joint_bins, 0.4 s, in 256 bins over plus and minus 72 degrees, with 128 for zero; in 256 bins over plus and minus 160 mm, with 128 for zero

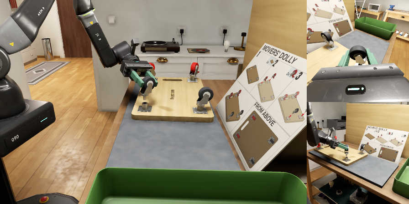R joints -50 52 105 -80 73 146, 524 203 135, 69 -65 -33, -63 -76 16, 48. Torso joints 505. Camera 759 -538 400, -26 88 -40, 96 28 0

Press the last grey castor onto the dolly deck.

128 128 128 128 128 128 83 128
